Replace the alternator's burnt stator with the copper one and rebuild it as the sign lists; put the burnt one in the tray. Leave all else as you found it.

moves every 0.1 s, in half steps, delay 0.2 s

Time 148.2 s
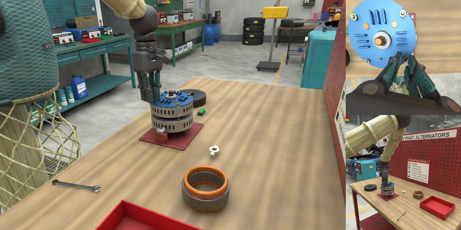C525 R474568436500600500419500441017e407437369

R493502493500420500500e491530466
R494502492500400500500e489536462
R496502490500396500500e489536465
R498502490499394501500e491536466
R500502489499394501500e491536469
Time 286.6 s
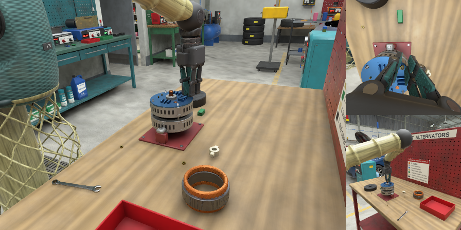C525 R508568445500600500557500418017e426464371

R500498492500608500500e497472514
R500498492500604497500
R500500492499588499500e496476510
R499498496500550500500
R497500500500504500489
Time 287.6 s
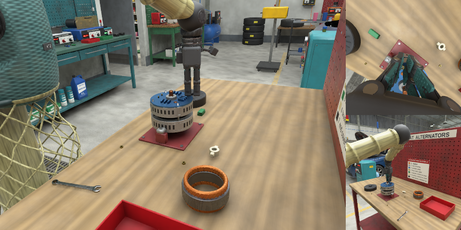C525 R509567443500600499501499400010e425458374

R495496511501390501504e500526486
R492494511501390501500e498524484
R490494507500392500500e498520487
R489494506500394500500e495520485
R490494504500398500500e495520485
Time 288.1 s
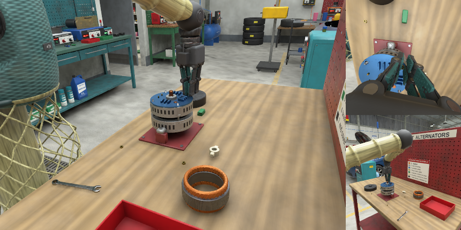C525 R507567446501600500591499458010e425466369

R492494503500424503500e497514489
R496494501500466500500
R497496503500492500500
hold
hold
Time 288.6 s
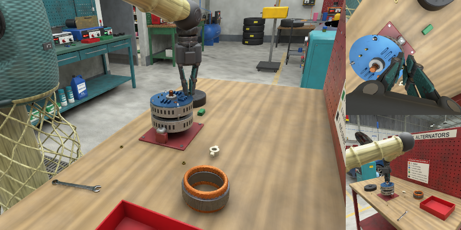C525 R505566446501600500599499510009e424469367

R504484501500506500500
R511468503500512500500
R524470504500522500500
R535488504500532500500
R544502503500538500500e520502525
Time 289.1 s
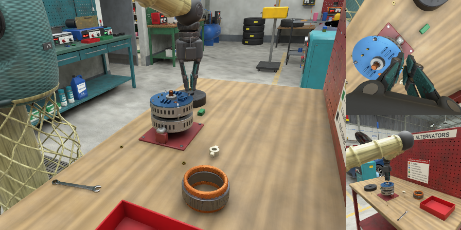C525 R508562447500600501600499501009e425467368

R544508503500538500500e523510525
R542512502499538499500e525512526
R541516504499538499500e525508529
R541528504499538499500
R543536505500538497500
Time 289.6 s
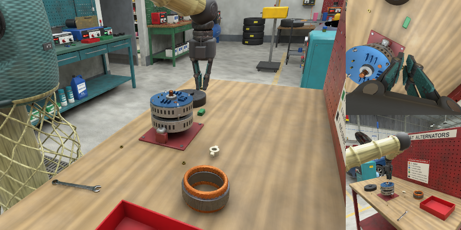C525 R520564447500600500594500466009e431469376

R543544505501538499500
R541552504500538500500e530532532
R542560502500540500500e530538532
R543566505500538497500e532538536
R540576502500536497500e530544535
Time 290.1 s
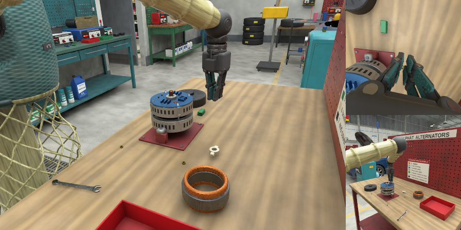C525 R530576448500600500578500438009e438473383

R535586504499532499500e529556533
R526580502499522499500
R513566501500512497500
R503544500
R499526501
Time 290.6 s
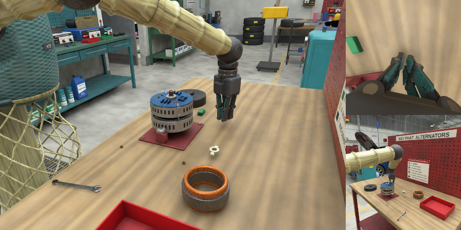C525 R539598448500600500557500418009e446488393

R499512501500500500500
hold
hold
R500502500500500500512
hold
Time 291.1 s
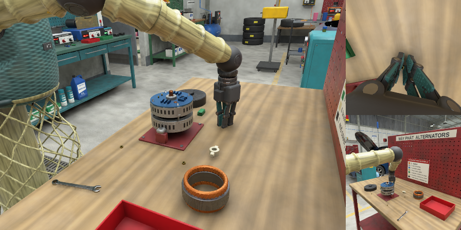C525 R539601449501600500557500418009e447490394

hold
hold
R499500501
R499482501
R499458501e494476494
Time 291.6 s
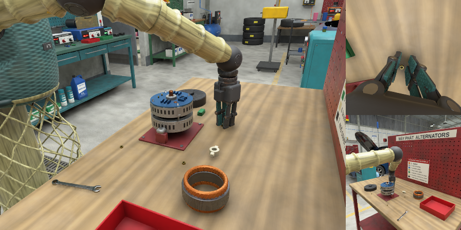C525 R539601448500600500557500418021e447490394

R499424501e486460486
R496404501500502500500e484452485
R489394497500508500500e478440482
R477396495500514500540e473436476
R463402492500522500540e467436471
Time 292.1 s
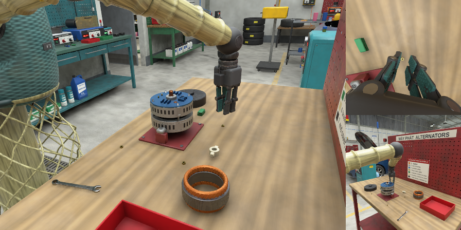C525 R539584449501600500556499417021e444482391

R453410491501528501540e463434470
R447432488500532503540e461444468
R445456488499536501540e463454470
R442474488499538501537e463460470
R439482488501538501500e464468468
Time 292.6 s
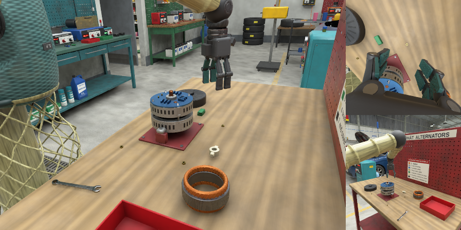C525 R528561446501600500535499406087e435465383

R439486486501538501500e464470468
R440488487500538503500e464470474
R442488488499536501500e466472475
R440490490500536500500
R440490487500536500500
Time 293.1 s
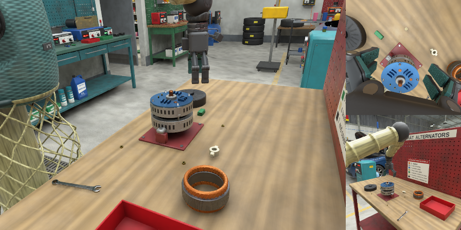C525 R510557442501600499496499400112e423453374

R440492487500536503500
R442498488500536503500e466480478
R446510490500534500500e471488478
R459536491500526500500e487502485
R474558495501516501500e506512497
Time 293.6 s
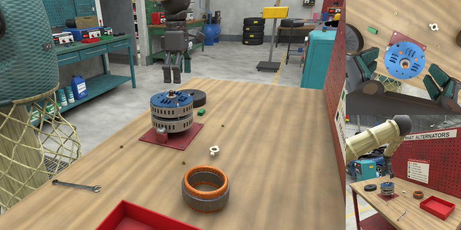C525 R495556439500600499466500406112e414447368

R489562497500508503500e516522501
R499548501e517520503
R499536501e514514505
R499526501e509510503
R499514501e504510499
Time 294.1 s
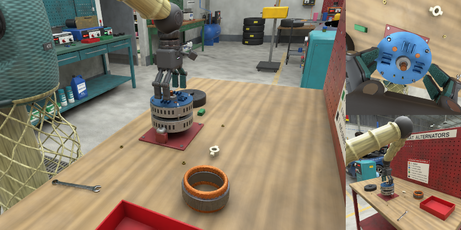C525 R491569438500600500456500410112e415450367

Re501502499
hold
hold
hold
hold
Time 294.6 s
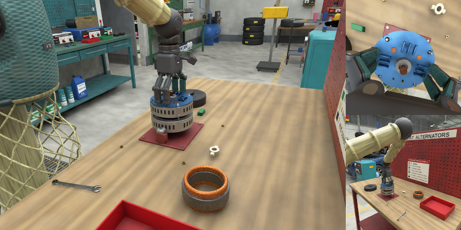C525 R490571438500600500456500410112e416452367

hold
hold
R500498500500500500476
hold
hold
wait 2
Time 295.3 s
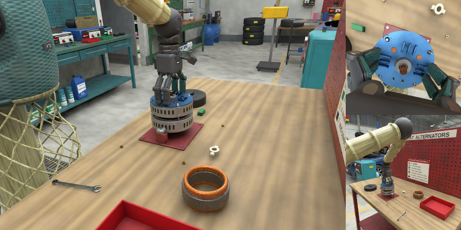C525 R491571438500600500456500410104e416452367

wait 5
R501502501
hold
hold
R500488500
R500470500
R500446500e480480495
R503432500e476476493
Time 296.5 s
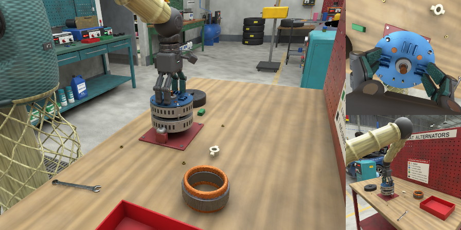C525 R491570438500600500456500410103e416451367

R515436495e484480499
R535450489e499490504
R563478480e517508511
R584502473e534524519
R594514469e541532523
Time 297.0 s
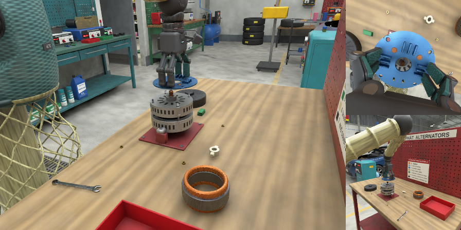C525 R498555436500600500456500410103e414448367

R597518469e544536526
R594522469e546540527
R593530467e547544529
R587546470e549552530
R579562473e547558532
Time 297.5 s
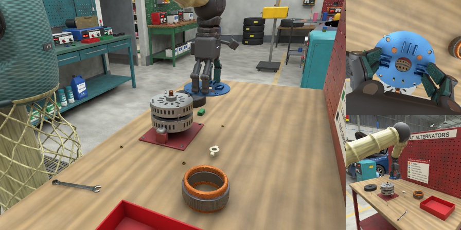C525 R524561427499600500456499410103e426458375

R570572476e546562533
R565578479e543568530
R560580481
R559582482
R555584483
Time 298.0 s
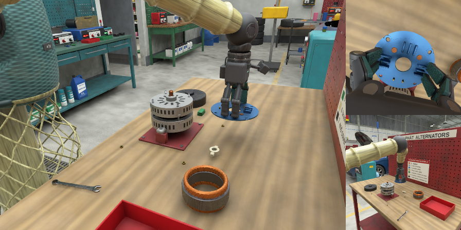C525 R543580420499600500456499410103e439476384

R546582486e530578532
R528570491e519562521
R513556496
R503538500
R499524501
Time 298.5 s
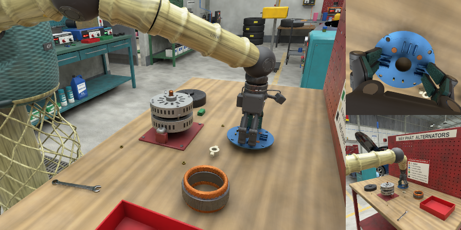C525 R553600416499600500456499410103e446494392

R499510501
hold
hold
R500504503500500500510
hold
